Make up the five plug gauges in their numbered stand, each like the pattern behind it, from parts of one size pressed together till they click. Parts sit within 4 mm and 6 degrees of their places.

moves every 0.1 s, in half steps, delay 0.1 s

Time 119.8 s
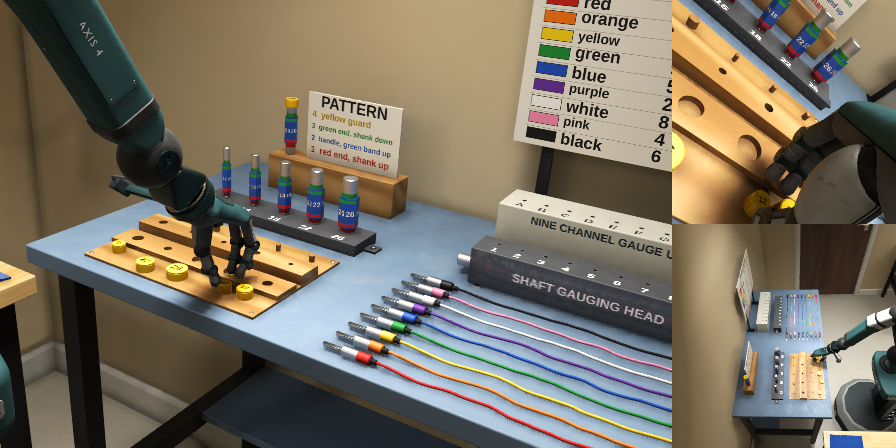C522 R465619487506600504566493575021t515529624i524565625m506565625e411498423

R493516498
R495516497
R499510498
R500508500
R500508500
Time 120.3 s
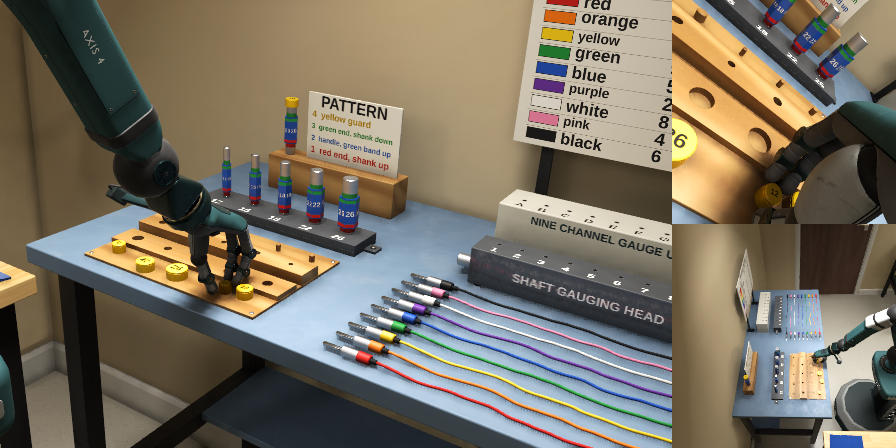C522 R465623487506600504566493575021t515529624i524565625m506565625e413499425

R500506500
hold
hold
R500500500t500505500i500496500m500495500
hold
Ri500496500m500495500
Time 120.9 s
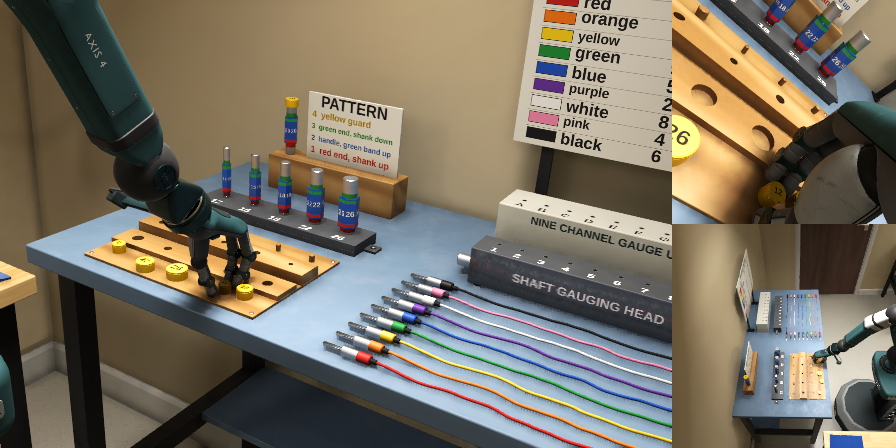C522 R465624487506600504566493575017t515530624i524563625m506563625e413499425

Rt500504500i500495500m500495500
Rt500499500i500495500m500495500
Ri500499500m500499500
Rt501507498i499498499m500498498
Rt502515496i499497498m500496497
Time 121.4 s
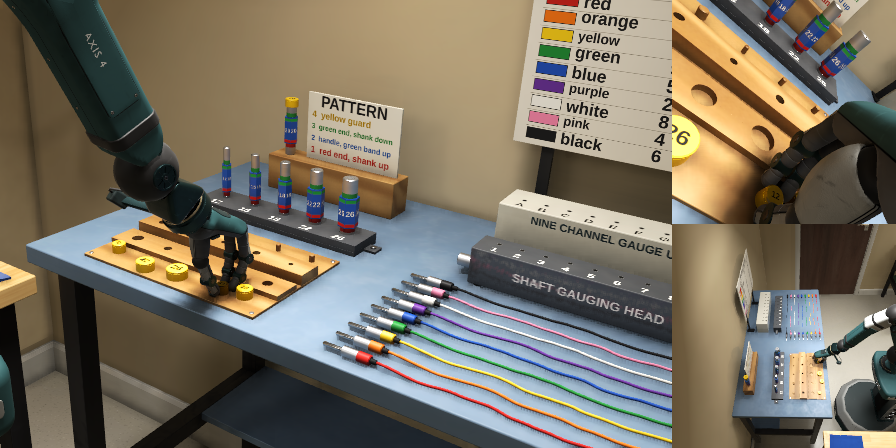C522 R465624487506600504566493575013t515531624i524559626m506558626e413499425

R500498500t502519494i499494497m500493496
R498482501t501516495i499493498
R499462508500498500500i498492498m499492497
R496450535500494500500
R492446565500488500500i498492497
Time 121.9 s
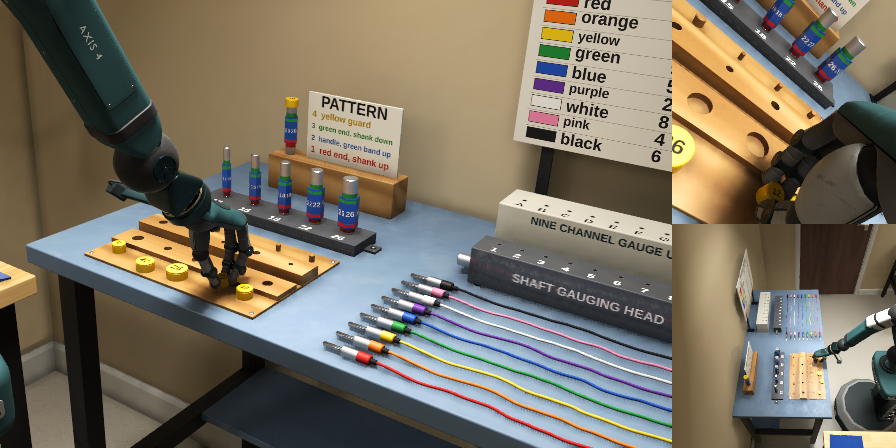C522 R464618489506600504565493576009t515535624i524560625m506558625e410497422

R490452587500484500500
R487462598500484500500
R486468601501484502500
R485470602501486502500
R485470602503486500500
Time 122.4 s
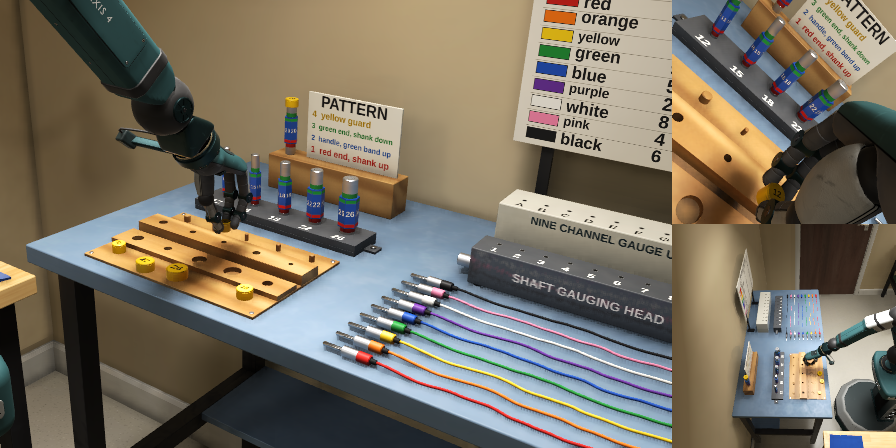C522 R462607513505600505554494584009t515535624i523560625m506558625e410499430

R485470602502486499500
R485468602503488500500
R485468602503490500500
R486470601503490500500
R486470601502490499500
